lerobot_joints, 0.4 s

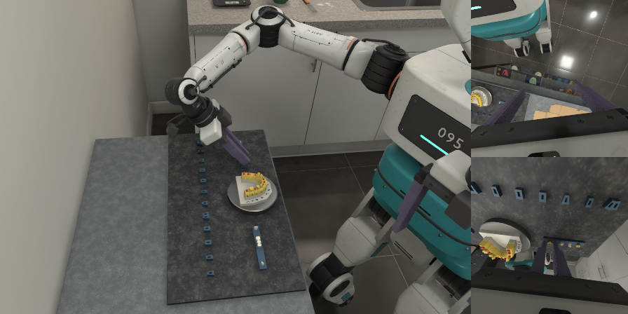R joints 102 64 -112 86 -59 103 47, 351 -361 897, -52 25 -82, -44 -90 0, 16. L joints 121 39 -82 115 124 -103 82, 322 137 1094, 0 0 -100, 0 100 0, 128. Torso joints 317. Camera 746 226 1584, -38 -61 -70, -86 51 3
{"right_j1.pos": 101.8, "right_j2.pos": 63.9, "right_j3.pos": -112.3, "right_j4.pos": 86.1, "right_j5.pos": -58.6, "right_j6.pos": 103.2, "right_j7.pos": 46.9, "right_grip.pos": 13, "left_j1.pos": 121.1, "left_j2.pos": 39.1, "left_j3.pos": -82.3, "left_j4.pos": 115.5, "left_j5.pos": 124.3, "left_j6.pos": -102.9, "left_j7.pos": 82.0, "left_grip.pos": 100, "t1.pos": 317.2}

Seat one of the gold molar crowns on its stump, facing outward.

{"right_j1.pos": 101.6, "right_j2.pos": 63.9, "right_j3.pos": -112.4, "right_j4.pos": 86.1, "right_j5.pos": -58.7, "right_j6.pos": 103.0, "right_j7.pos": 46.8, "right_grip.pos": 0, "left_j1.pos": 121.1, "left_j2.pos": 39.1, "left_j3.pos": -82.3, "left_j4.pos": 115.5, "left_j5.pos": 124.3, "left_j6.pos": -102.9, "left_j7.pos": 82.0, "left_grip.pos": 100, "t1.pos": 317.3}
